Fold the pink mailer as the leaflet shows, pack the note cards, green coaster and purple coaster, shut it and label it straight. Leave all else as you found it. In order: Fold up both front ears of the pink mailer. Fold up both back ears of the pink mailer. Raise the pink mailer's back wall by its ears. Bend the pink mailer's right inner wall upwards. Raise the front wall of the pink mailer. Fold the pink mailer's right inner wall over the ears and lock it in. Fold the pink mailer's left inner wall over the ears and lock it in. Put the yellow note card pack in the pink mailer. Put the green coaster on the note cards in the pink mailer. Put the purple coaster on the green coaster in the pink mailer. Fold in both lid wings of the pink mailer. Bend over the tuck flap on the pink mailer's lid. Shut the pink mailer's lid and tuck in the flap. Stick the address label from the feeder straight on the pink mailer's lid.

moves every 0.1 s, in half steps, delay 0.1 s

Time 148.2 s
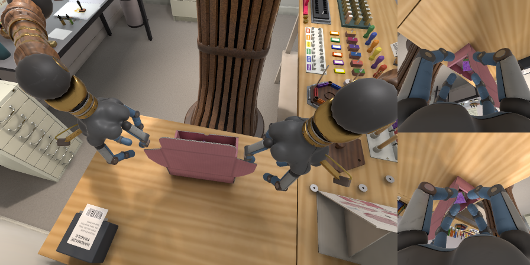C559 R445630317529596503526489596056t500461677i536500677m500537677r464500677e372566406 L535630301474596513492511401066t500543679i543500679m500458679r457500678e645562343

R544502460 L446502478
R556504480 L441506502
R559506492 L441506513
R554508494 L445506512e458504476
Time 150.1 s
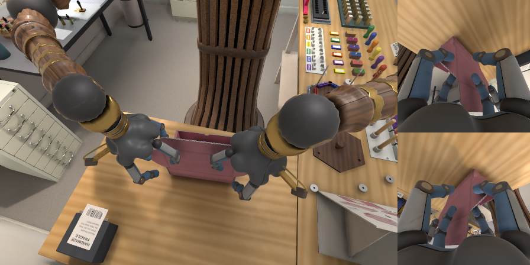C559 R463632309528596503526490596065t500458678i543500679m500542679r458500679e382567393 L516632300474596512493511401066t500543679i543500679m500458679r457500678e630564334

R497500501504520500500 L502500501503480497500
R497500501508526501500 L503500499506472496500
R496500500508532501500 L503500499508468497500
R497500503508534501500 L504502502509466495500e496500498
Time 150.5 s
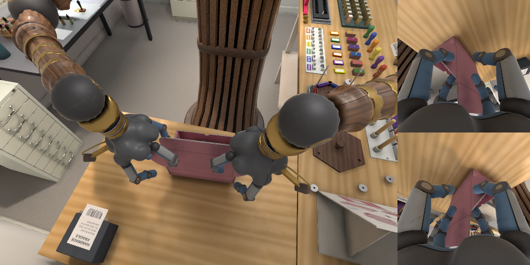C559 R462632309528596502542486590065t500458678i543500679m500542679r458500679e382568393 L516632299474596511510514402066t500543679i543500679m500458679r457500678e631565334

R496502505509534499500 L505502504509466495500
R495500507511532500500 L507500505508468497500
R495500507510532502500e500500500 L507502505508468497500
R496500509508534501500i499503499e498502504 L506502507508466497500
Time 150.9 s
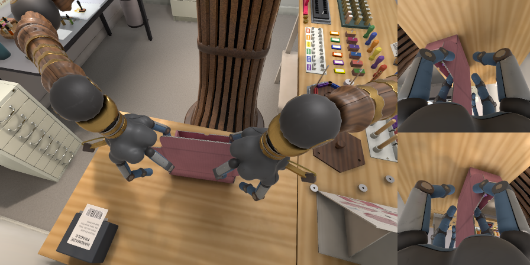C559 R461633309528596502563480575066t500458678i544498679m501543679r458500679e381569394 L518633299474596511535520408067t500543679i543501679m501456679r457500678e632565335

R496500509506534500500m498499500e496506509 L505500509505466498500m498501500
R497500512502534501500e495510513 L506500511503466497500i500497500m497502500
R499500513500534500500i500504500e492514519 L505500513502466501500i500496500m496502500
R501500513499532497500i500505500m497499499e493518523 L504498512499466502500
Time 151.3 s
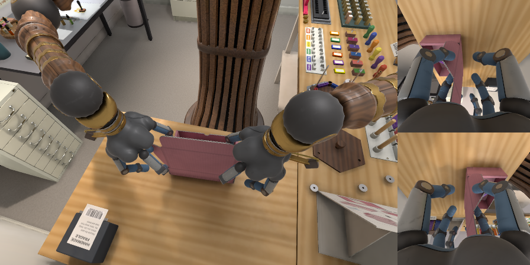C559 R460633311528596498580478556066t500458678i542498678m502543679r458500679e379571398 L519633301473596508557522421067t500543679i542502679m502457679r457500678e635568338

R503498514498532495500e491522529 L503496514498468506500i500496500
R505498515497532492500i500504501m496499500 L500496515499468508500m496501500
R503498514496532490500 L500498515500468511500i501496500m496501500
R504498512497530486500i501503501 L499498513501470513500m496500500
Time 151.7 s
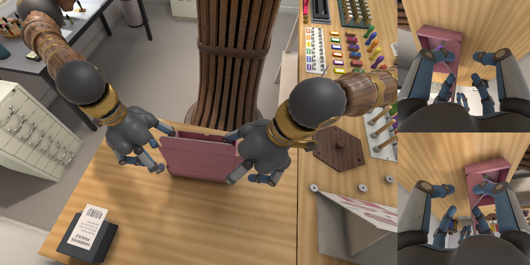C559 R460633313531595490590475536065t500458678i542500678m500542679r458500679e377577406 L520633303468595500573525437065t500543679i542501679m501458679r457500678e640573343

R506498511499526482500 L499498513504474517500
R507498509499522480500 L497498512508480518500
R506500507500514483500i503503501 L497498507507486516500i502496500m496499500
R504500506501508487500i503504501m497501500 L498500506504492512500
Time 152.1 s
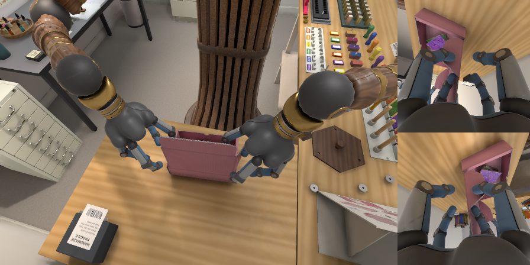C559 R461632315539590482591464519065t500458678i541500679m500542679r458500679e377584414 L519633305457590497580536451065t500543679i541501678m500458679r457500678e644581351

L497498503501496507500i503495501
Ri504504501m498501500
Lm497499500
Ri504504501
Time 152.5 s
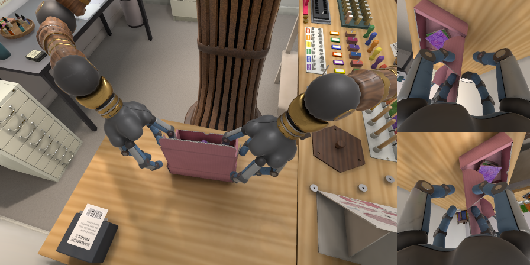C559 R461633315542589482590460517065t500458678i541500679m499542679r458500679e377586416 L519633305454589497580539454065t500543679i542500678m500458679r457500678e645582353

Ri504504501m499501500 Li503496501
R504498502499500497500i504504501 L498498504501500503500
R506498502499496493500i504504501 L496498505502504505500m497498500e501502503
R509498504498490488500i504504501 L493498506502510512500i504496501
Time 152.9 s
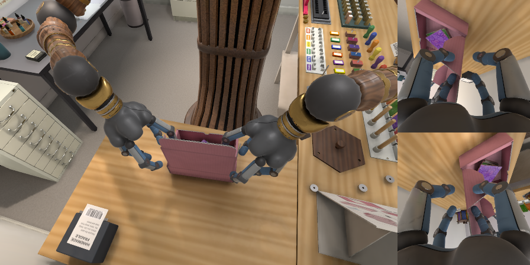C559 R461633315544588482589459518065t500458678i543500679m499542679r458500679e377586416 L519633305453588498578541453066t500543679i542500679m499458679r457500678e645583353

R514496503496482479500 L488496508502516522500
R517496505492476471500m499501500 L485496511503522529500m499499500
R522494505488472471500 L482494512498528532500
R524494503483470474500i498504499m501500500 L479494513492530531500i499496500m502501500
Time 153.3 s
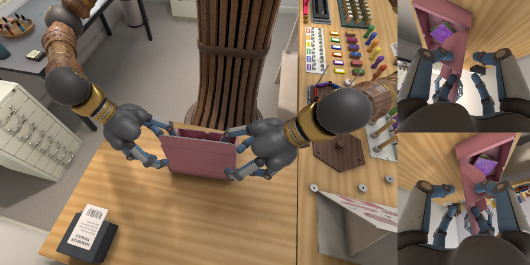C559 R465631316562578487576445535066t500458678i547500680m498543679r458500679e380593420 L515632307437578508560554442067t500543679i547500680m497456679r457500678e646589359

R524492503477470478500e519528508 L478492511484530528500
R524492505473470482500i496503499 L478492511479530524500i497496500m502501500
R521492506469472487500i496502499 L480490511476528523500i496497499
R520490504468474489500i496501499 L483492510475524520500i495498499e492524514
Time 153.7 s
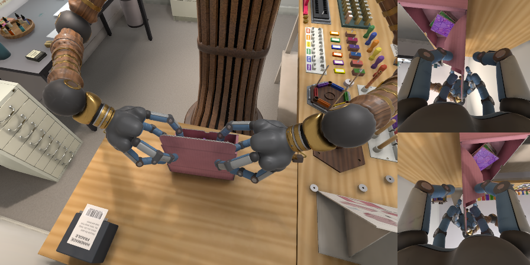C559 R471630316574566488557446562066t500458678i546502679m499543679r458500679e383599422 L510629309426566513534553423066t500543679i546498680m500457679r457500678e644596364

R522490500470476494500i496501499 L479492509474522515500i495499499e490516504
R524492499473480498500i495501499 L477492508474520511500e486510498
R520496499481486499500i495500499 L481496505480516507500i496500499e487506495
R513498501489492500500 L488498504488510504500i495501499r500499501
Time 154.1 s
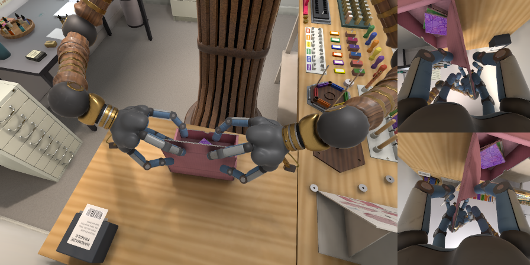C559 R475628316578562488545459579066t500458678i544502679m499543679r458499679e386601422 L506628311423562513517541410066t500543679i544497679m500457679r457501678e642598365

R506498500494496500500i496499499r499501500
Ri496498499r499502500 L498496504i496502499
Li496502499
Li496502499
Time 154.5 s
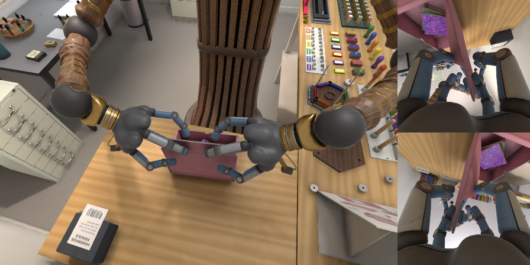C559 R476628316578561488544461581066t500458678i543501679m499543679r457499679e386602422 L505628311423562513515539409066t500543679i543498679m500457679r457501679e642598365

R501498503i496498499 Li496502499
Lr500498500
Rr499502500 Li497502498
hold
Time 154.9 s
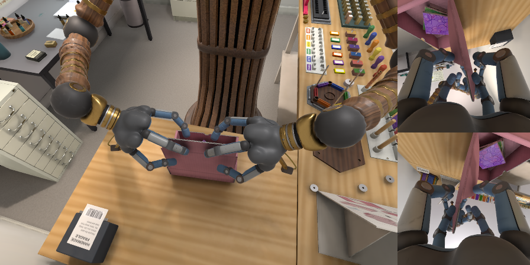C559 R476628316578561488544461581066t500458678i542500679m499543679r457499679e386602422 L505628311423562513515539409066t500543679i542500679m500457679r457500679e642599365

Rr500503500
hold
R504498502497498501500i497499500r500503501 L497498501496502500500
R507496499493494501500 L493498501493504501500i498501500
R511496494487488501500 L487498499488508504500r500499499
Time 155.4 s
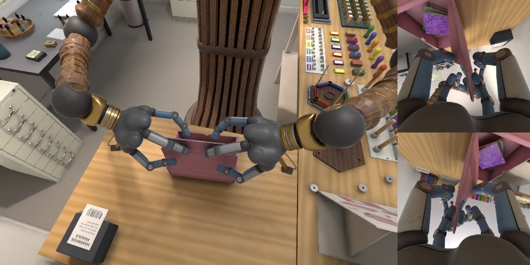C559 R476628315578562488543462582066t500458678i542500679m499543679r457500679e387602421 L505628311423562513515537408066t500543679i542500678m500457679r457500679e642599364

R514496493482486501500 L482496497483512504500i498501500
R511496494486490503500r500502500 L486496498486510503500
R505498498493494501500i497499499 L494498500491506501500
R496500505504504500500 L507500503505496498500
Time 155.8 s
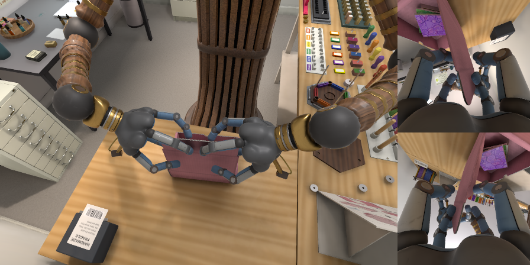C559 R478628314578562488537470588066t500458678i542500679m499543679r457500679e387601419 L502628310422562513508530405066t500543679i542500678m500457679r458500678e640599363

R484502513518516499500 L519502506519484497500r499499501
R472504515530524499500r501502499e485490511 L528504505529474492500i499501500
R467504512536530502500e481482505 L534504501535470488500i500501500r500500501
R465504507535530504500e482480501 L536504497535470484500r501501500
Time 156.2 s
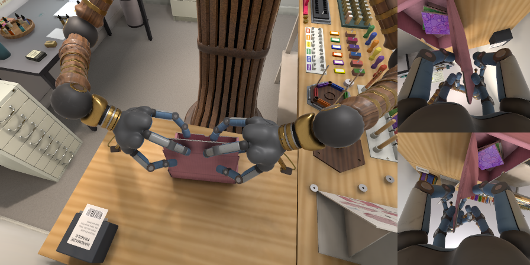C559 R474628316577563488547457577066t500458678i541500679m499543679r455501680e385600421 L507628310423563512522543412066t500543679i541500679m500457679r457499679e643598365

R464502505533526505500i499500499r503501499e483478495 L537502494530474484500i500501500
R450492506524518505500i500500499r503500499e478474500 L549492492520482489500e523472496
R437480511514510503500i501500499r501499499e477476510 L562482491512490492500e532472507
R430472513506506502500i502501500r500498500e476478516 L570474492i501499500e533476514
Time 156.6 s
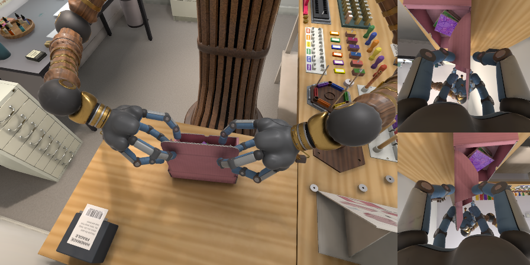C559 R464628317573568489561444556066t500458678i540499678m499543679r458502678e380595423 L517628308428568512541556427066t500543679i542501679m500457679r457500679e649593366

R429474514i502501501e478480517 L570472492e532482517
R446478510e483484510 L555476492e524486514
R465486507500498500500i501500501e490488503 L536486495500500500500e515490506
R483492504 L516494498
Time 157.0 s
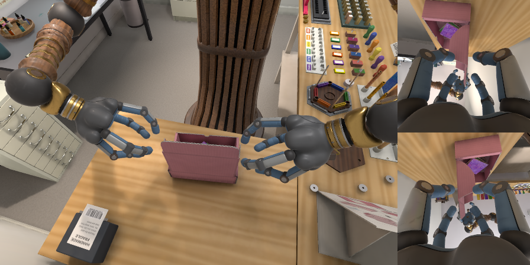C559 R451623319572569489562444555066t500458678i542500679m499543679r458500679e376592427 L530623306428568512542556428066t500543679i543500679m500457679r457500679e655590370

hold
hold
R501500503 L500498504
L500498504
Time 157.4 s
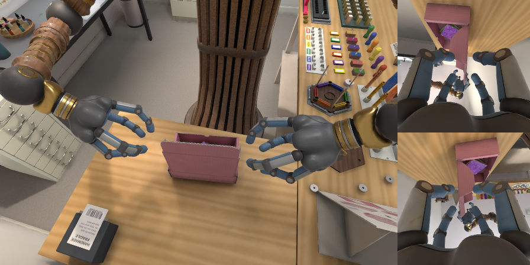C559 R450623319572568489562444555066t500458678i543500679m499543679r458500679e376592427 L531623306428568512542556429066t500543679i543500679m500457679r457500679e655590370

R507502499 L495502502
R516506492500498500500 L486508503500498500500
R530512484500496500500 L471516503500496500500
R542518481498496499500 L457520504500496500500
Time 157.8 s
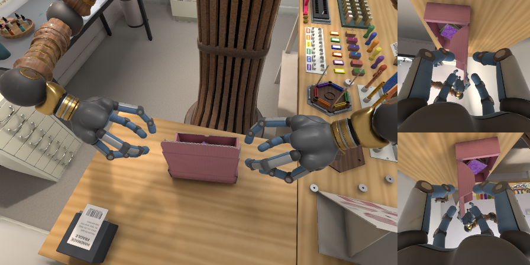C559 R452624318572568490561444556066t500458678i543500679m499543679r458500679e377592424 L529624306428569511543556429066t500543679i543500679m500457679r457500679e654591370

R552520482e520506467 L450520506
R557518488500498500500 L447518509
R557514493497498501500 L448512511495502502500
R554512496492496499500 L454508512491506505500e475514488
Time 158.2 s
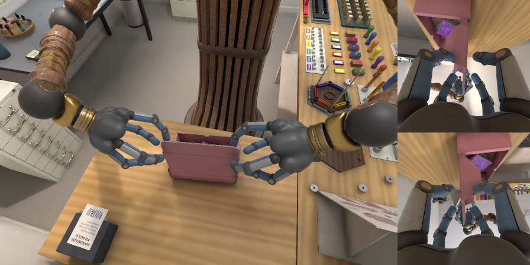C559 R464628314573568492559443557066t500458678i543500679m499543679r458500679e382594418 L518629307428568511543556429066t500543679i543500679m500457679r457500679e647595366

R543504500485488494500 L464502509485512511500e482516497
R536500502478482491500 L475498509479518515500
R528496501473480491500 L479494509477520514500
R524492503472480495500 L480492507477518510500
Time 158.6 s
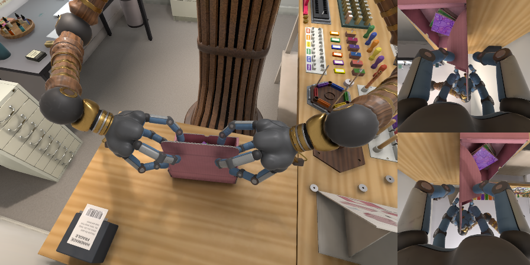C559 R472629313575565491552448567066t500458678i543500679m499543679r458500679e385598417 L511629308424564510533551420066t500543679i543500679m500457679r457500679e645597366

R518492503477484497500i500501500 L483494506480514507500
R514496502486488498500 L487496505488510504500
R508498501492494499500i498501499 L492498503493506501500
Li498500500
